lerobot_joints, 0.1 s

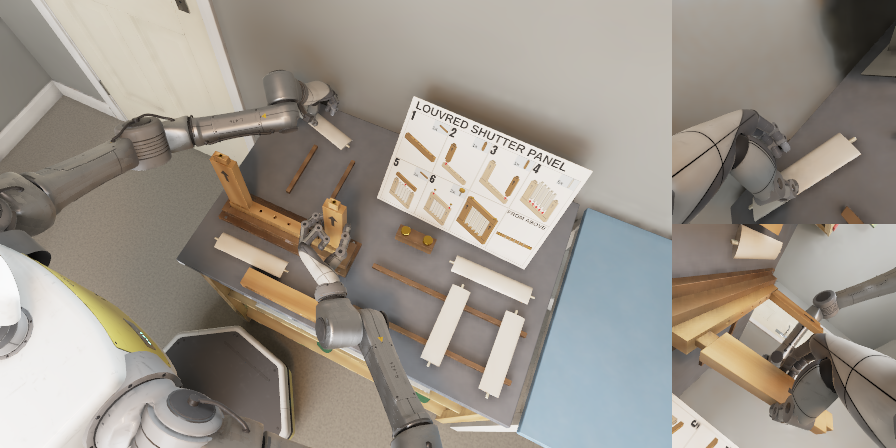R joints 29 66 -63 117 -99 -21 67, 544 -131 192, 98 22 0, -22 98 0, 40, tips 14 22 134, 25 78 136, 7 78 135, -11 47 60. L joints 54 23 -49 60 30 -54 40, 843 152 47, 4 0 -100, -99 10 -4, 42, tips 14 -22 134, 26 -80 135, 6 -80 135, -11 -43 71. Torso joints 737. Base. Camera 235 -406 1100, 31 27 -91, 62 -78 -2
{"right_j1.pos": 29.2, "right_j2.pos": 66.3, "right_j3.pos": -63.3, "right_j4.pos": 116.8, "right_j5.pos": -99.4, "right_j6.pos": -21.0, "right_j7.pos": 67.0, "right_grip.pos": 38, "right_thumb_x.pos": 13.9, "right_thumb_y.pos": 21.9, "right_thumb_z.pos": 134.0, "right_index_x.pos": 25.5, "right_index_y.pos": 77.7, "right_index_z.pos": 135.5, "right_middle_x.pos": 7.3, "right_middle_y.pos": 77.8, "right_middle_z.pos": 135.0, "right_ring_x.pos": -11.0, "right_ring_y.pos": 47.0, "right_ring_z.pos": 60.3, "left_j1.pos": 54.1, "left_j2.pos": 23.2, "left_j3.pos": -49.2, "left_j4.pos": 59.7, "left_j5.pos": 30.4, "left_j6.pos": -53.9, "left_j7.pos": 40.1, "left_grip.pos": 40, "left_thumb_x.pos": 13.9, "left_thumb_y.pos": -21.8, "left_thumb_z.pos": 134.0, "left_index_x.pos": 25.5, "left_index_y.pos": -80.0, "left_index_z.pos": 135.2, "left_middle_x.pos": 6.4, "left_middle_y.pos": -80.0, "left_middle_z.pos": 134.8, "left_ring_x.pos": -11.1, "left_ring_y.pos": -43.4, "left_ring_z.pos": 71.5, "t1.pos": 736.6, "forward.pos": 0.0, "left.pos": 0.0, "turn_left.pos": 0.0}

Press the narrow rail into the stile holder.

{"right_j1.pos": 29.3, "right_j2.pos": 66.1, "right_j3.pos": -64.1, "right_j4.pos": 115.9, "right_j5.pos": -101.0, "right_j6.pos": -21.7, "right_j7.pos": 68.3, "right_grip.pos": 24, "right_thumb_x.pos": 15.9, "right_thumb_y.pos": 59.0, "right_thumb_z.pos": 122.0, "right_index_x.pos": 23.5, "right_index_y.pos": 59.7, "right_index_z.pos": 130.5, "right_middle_x.pos": 6.3, "right_middle_y.pos": 58.8, "right_middle_z.pos": 128.0, "right_ring_x.pos": -11.0, "right_ring_y.pos": 47.0, "right_ring_z.pos": 60.3, "left_j1.pos": 54.1, "left_j2.pos": 23.2, "left_j3.pos": -49.2, "left_j4.pos": 59.7, "left_j5.pos": 30.4, "left_j6.pos": -53.9, "left_j7.pos": 40.1, "left_grip.pos": 41, "left_thumb_x.pos": 14.2, "left_thumb_y.pos": -21.5, "left_thumb_z.pos": 133.8, "left_index_x.pos": 25.5, "left_index_y.pos": -80.0, "left_index_z.pos": 135.2, "left_middle_x.pos": 6.4, "left_middle_y.pos": -80.0, "left_middle_z.pos": 134.8, "left_ring_x.pos": -11.1, "left_ring_y.pos": -43.3, "left_ring_z.pos": 70.8, "t1.pos": 736.6, "forward.pos": 0.0, "left.pos": 0.0, "turn_left.pos": 0.0}
